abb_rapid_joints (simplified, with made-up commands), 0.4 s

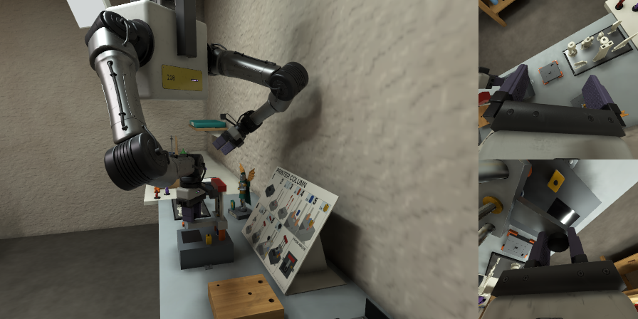R joints 36 24 -113 118 25 -83 -71, 144 -54 143, 0 0 -100, 2 -100 0, 32. L joints 78 -14 145 140 -90 -59 65, 57 278 322, -65 -40 -64, -20 91 -37, 94. Torso joints 701. Camera 725 -807 505, -46 87 -18, 88 47 0
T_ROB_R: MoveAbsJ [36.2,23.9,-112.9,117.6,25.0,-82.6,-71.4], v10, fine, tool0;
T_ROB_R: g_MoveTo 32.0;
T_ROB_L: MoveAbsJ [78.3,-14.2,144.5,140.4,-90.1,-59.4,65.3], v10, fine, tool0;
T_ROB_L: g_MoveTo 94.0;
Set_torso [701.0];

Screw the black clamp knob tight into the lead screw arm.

T_ROB_R: MoveAbsJ [34.4,24.3,-111.1,117.3,24.1,-83.4,-67.2], v20, fine, tool0;
T_ROB_R: g_MoveTo 26.9;
T_ROB_L: MoveAbsJ [78.3,-14.2,144.5,140.5,-90.1,-59.4,65.3], v10, fine, tool0;
